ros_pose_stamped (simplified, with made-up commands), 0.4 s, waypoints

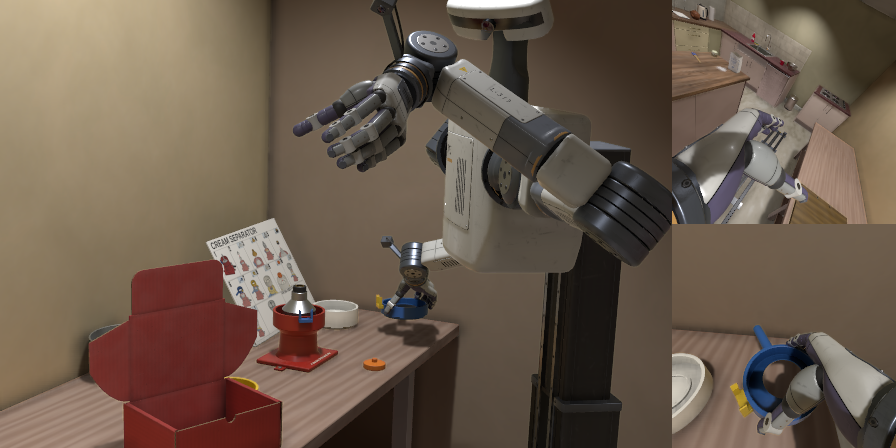R 39 -756 72, 29 -41 -86, -77 -64 5, 96, tips 17 -20 119, 22 112 121, 3 111 123, -13 107 121, -28 102 103. L 447 512 626, 87 16 -46, 19 -98 1, 96, tips 15 12 123, 21 -106 124, 4 -106 125, -13 -107 122, -28 -104 102. Base. Camera 596 1618 723, -15 -97 -18, -99 15 3
right_pose: {position: {x: 0.0392, y: -0.7564, z: 0.0724}, orientation: {x: 0.877, y: -0.403, z: 0.225, w: 0.133}}
right_gripper: {position: 0.0960}
right_thumb: {thumb_x: 0.0168, thumb_y: -0.0197, thumb_z: 0.1192}
right_index: {index_x: 0.0219, index_y: 0.1121, index_z: 0.1210}
right_middle: {middle_x: 0.0034, middle_y: 0.1112, middle_z: 0.1234}
right_ring: {ring_x: -0.0131, ring_y: 0.1075, ring_z: 0.1213}
right_little: {little_x: -0.0285, little_y: 0.1024, little_z: 0.1027}
left_pose: {position: {x: 0.4472, y: 0.5122, z: 0.6257}, orientation: {x: -0.851, y: -0.083, z: -0.517, w: 0.042}}
left_gripper: {position: 0.0960}
left_thumb: {thumb_x: 0.0150, thumb_y: 0.0120, thumb_z: 0.1231}
left_index: {index_x: 0.0211, index_y: -0.1057, index_z: 0.1242}
left_middle: {middle_x: 0.0040, middle_y: -0.1062, middle_z: 0.1253}
left_ring: {ring_x: -0.0126, ring_y: -0.1069, ring_z: 0.1215}
left_little: {little_x: -0.0282, little_y: -0.1044, little_z: 0.1022}
base: {forward: 0.0000, left: 0.0000, turn_left: 0.000}

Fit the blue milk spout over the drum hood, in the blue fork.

right_pose: {position: {x: 0.0446, y: -0.7521, z: 0.1096}, orientation: {x: 0.930, y: -0.258, z: 0.243, w: 0.094}}
right_thumb: {thumb_x: 0.0107, thumb_y: -0.0068, thumb_z: 0.1222}
right_index: {index_x: 0.0205, index_y: 0.0906, index_z: 0.1267}
right_middle: {middle_x: 0.0050, middle_y: 0.0981, middle_z: 0.1254}
right_ring: {ring_x: -0.0112, ring_y: 0.0995, ring_z: 0.1233}
right_little: {little_x: -0.0284, little_y: 0.1023, little_z: 0.1028}
left_pose: {position: {x: 0.4476, y: 0.5121, z: 0.6257}, orientation: {x: -0.851, y: -0.083, z: -0.517, w: 0.043}}
base: {forward: 0.0001, left: 0.0000, turn_left: 0.000}
